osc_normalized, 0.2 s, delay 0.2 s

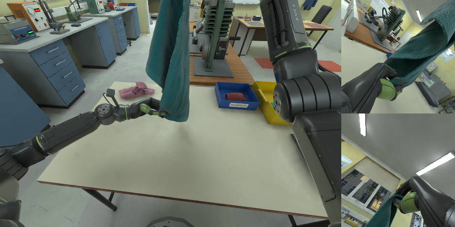R 548 41 601, -10 97 -20, -2 20 98, 0, tips 17 42 123, 22 56 126, 4 54 123, -13 50 122, -28 53 109. L 480 86 167, -21 -96 -16, -98 22 0, 0, tips 16 -42 122, 22 -58 125, 4 -57 124, -12 -54 122, -28 -56 109. Base. Head 8 44. Camera 105 13 530, 71 10 -70, 14 -99 0

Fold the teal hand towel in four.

[0.001, -0.016, -0.003, 0.001, 0.002, -0.007, 1.00, 0.000, 0.000, 0.000, 0.000, 0.000, 0.000, 0.000, 0.000, 0.000, 0.000, 0.000, 0.000, 0.000, 0.000, 0.000, 0.004, 0.001, 0.004, 0.007, -0.004, 0.000, 1.00, 0.000, 0.000, 0.000, 0.000, 0.000, 0.000, 0.000, 0.000, 0.000, 0.000, 0.000, 0.000, 0.000, 0.000, 0.000, 0.000, 0.000, 0.000, 0.000, 0.000]
